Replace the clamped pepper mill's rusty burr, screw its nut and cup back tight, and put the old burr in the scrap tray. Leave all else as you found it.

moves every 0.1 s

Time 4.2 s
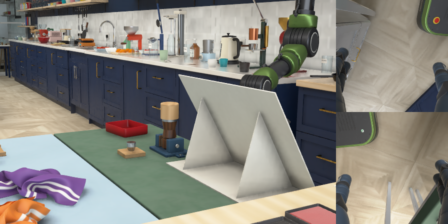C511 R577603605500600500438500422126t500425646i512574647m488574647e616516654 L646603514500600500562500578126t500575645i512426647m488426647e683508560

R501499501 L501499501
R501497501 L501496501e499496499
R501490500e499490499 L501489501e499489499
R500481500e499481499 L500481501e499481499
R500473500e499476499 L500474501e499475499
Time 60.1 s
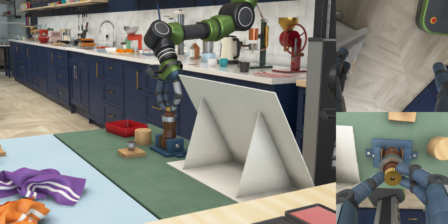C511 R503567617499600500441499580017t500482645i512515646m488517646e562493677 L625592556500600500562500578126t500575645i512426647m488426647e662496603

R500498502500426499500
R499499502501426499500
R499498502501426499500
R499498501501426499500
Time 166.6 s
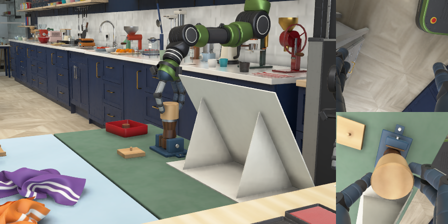C511 R503567617500600500564500577051t500465645i512533646m488534647e580502686 L625592556500600500562500578126t500575645i512426647m488426647e662496603

R500498501500486500500t500499500i500501500m500501500
R501499501500475500500t500498500i500502500m500502500
R501499501500461500500t500497500i500502500m500502500
R501499501500450500500t500497500i500503500m500503500
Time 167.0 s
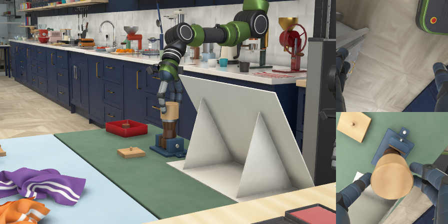C511 R503567617500600501539499592057t500462645i512535646m488536647e578501686 L625592556500600500562500578126t500575645i512426647m488426647e662496603

R501498501499444500500t500496500i500505500m500505500
R500497500499441500500t500496500m500504500
R500498500499440500500m500502500
R500498499499440499500t500500501
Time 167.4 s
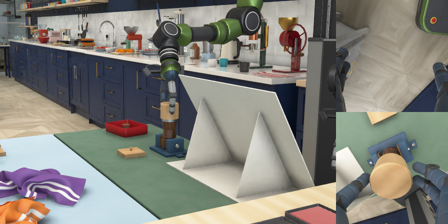C511 R503567618499600501474499597064t500458645i512540646m488540647e571498683 L625592556500600500562500578126t500575645i512426647m488426647e662496603

R500498500499440499500
R500498500500441499500
R501497500500440500500
R501497500500444500500
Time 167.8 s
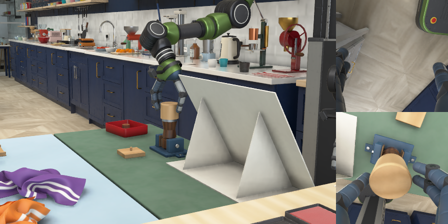C511 R502567617500600500425500566064t500459646i512540646m488540647e560492676 L625592556500600500562500578126t500575645i512426647m488426647e662496603

R502497500500459499500
hold
hold
R501499501500498500500
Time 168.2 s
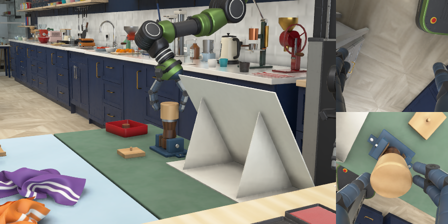C511 R503566617500600500406500535064t500459646i512540646m488540647e555488672 L625592556500600500562500578126t500575645i512426647m488426647e662496603

hold
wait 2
Rt500505500i500495500m500495500
hold
Rt500505500i500495500m500495500
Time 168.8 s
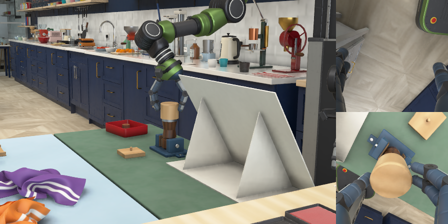C511 R503567617500600500406500535057t500462646i512536646m488536647e555487671 L625592556500600500562500578126t500575645i512426647m488426647e662496603

Rt500500499i500495500m500495500
Ri500495500m500495500
Rt500499500i500495500m500495500
Ri500499500m500500499
Rt500509499i500495499m500495499
Rt500518497i500490498m500489498
Rt500524494i500484496m500483496
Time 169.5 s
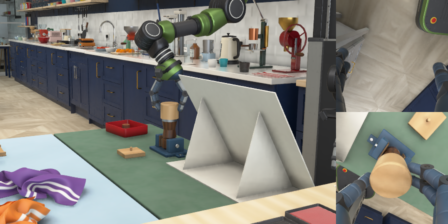C511 R503567617500600500406500535051t500463645i512532646m488532646e555487671 L625592556500600500562500578126t500575645i512426647m488426647e662496603

R501499501500506500500
R501499501500516500500t500523494i500482496m500481496
R500499501500532500500
R500499501500548500500
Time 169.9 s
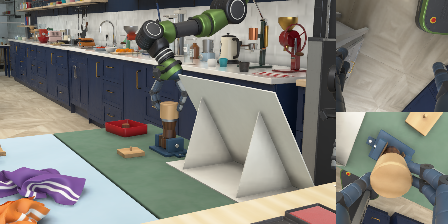C511 R503567617500600500412500548050t500464645i512531646m488532646e557489673 L625592556500600500562500578126t500575645i512426647m488426647e662496603

R501499501500556500500
R501499501499557500500
R501499501499550500500
R501499500499541500500
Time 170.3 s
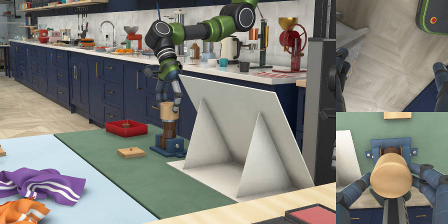C511 R503567617500600500456500590050t500464645i512531646m488532647e566496680 L625592556500600500562500578126t500575645i512426647m488426647e662496603

R501498500499529500500
hold
R504499501500508500500
hold
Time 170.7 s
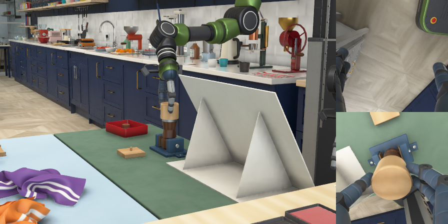C511 R502567617500600500479501598049t500465645i512529646m488533647e569498683 L624592556500600500562500578126t500575645i512426647m488426647e662496603

hold
Ri500486496m500479494
Rt500517496i500489497m500484496
R505498501t500506499i500496499m500494499
R505497501t500499500i500501500m500501500
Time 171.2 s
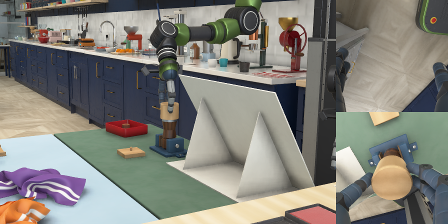C511 R502566617500600500479500598051t500464645i512530646m488534647e570498683 L625592556500600500562500578126t500575645i512426647m488426647e662496603

R505495501t500498500i500502500m500502500
R504493501t500497500i500502500m500503500
R502485501t500496500i500503500m500504500
R502477501t500487500i500515500m500512500
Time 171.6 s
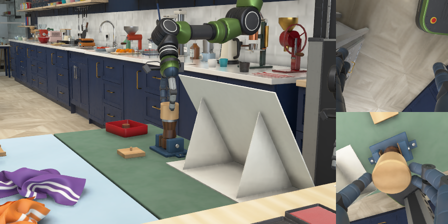C511 R503563617500600500480500598059t500460645i512535647m488537647e570498683 L625592557500600500562500578126t500575645i512426647m488426647e662496603

R504465503t500483500i500524499m500517499
R509458508t500488500i500517499
R521460519i500508499
R532468529i500501500m500503500
